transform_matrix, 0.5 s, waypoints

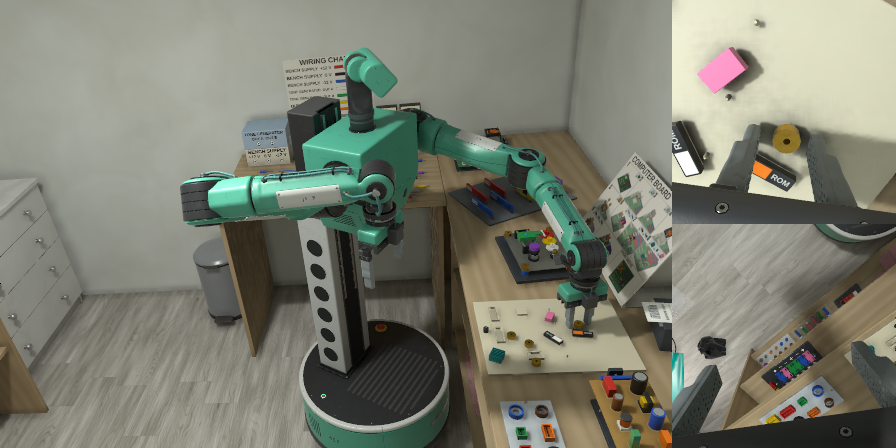R 383 -455 358, 0 0 -100, 0 100 0, 110. L 714 -57 29, 0 0 -100, 71 71 0, 40. Base. Camera 935 -1310 1085, -53 68 -51, 82 56 -11
right matrix: -1.000 0.001 -0.002 0.383 0.001 1.000 0.002 -0.455 0.002 0.002 -1.000 0.358; gripper: 0.110
left matrix: -0.708 0.706 0.000 0.714 0.706 0.708 0.002 -0.057 0.001 0.001 -1.000 0.029; gripper: 0.040
base: 0.000 0.000 0.000

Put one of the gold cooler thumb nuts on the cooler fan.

right matrix: -1.000 0.001 -0.001 0.383 0.001 1.000 0.001 -0.454 0.001 0.001 -1.000 0.358
left matrix: -0.713 0.701 -0.005 0.713 0.701 0.713 0.005 -0.056 0.007 0.000 -1.000 0.028; gripper: 0.019
